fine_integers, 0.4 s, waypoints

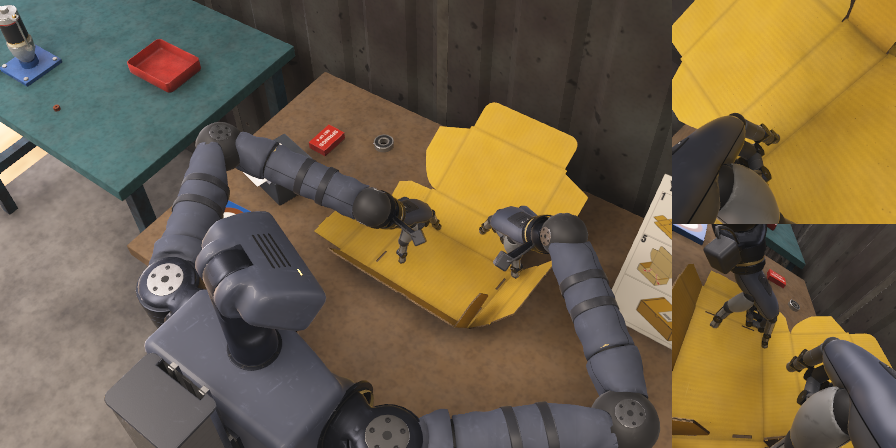R 549 -112 150, 5 15 -99, 37 92 16, 62, tips 15 -5 125, 15 100 125, 6 44 74, -10 40 66, -21 40 60. L 548 74 38, 1 -1 -100, -99 11 -1, 65, tips 17 5 124, 16 -106 124, 7 -43 74, -9 -40 66, -21 -39 59. Base. Camera -282 -552 1370, 44 46 -77, 64 -77 -9
54905,-11194,14982,5909,30539,2417,6181,1538,-468,12458,1489,10034,12542,646,4391,7381,-962,3969,6628,-2097,3951,6002,54776,7405,3771,20919,-23435,277,6467,1718,500,12385,1571,-10606,12352,653,-4327,7437,-947,-3983,6603,-2117,-3884,5947,0,0,0

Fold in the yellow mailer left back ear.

55179,-7711,11731,12454,28339,1676,6482,1531,-772,12432,1484,10132,12511,647,4391,7390,-968,3960,6582,-2073,3954,6001,58477,13792,5420,16028,-27313,914,6809,1538,903,12404,1563,-10398,12453,654,-4328,7448,-949,-3988,6606,-2099,-3883,5958,-3,0,-6
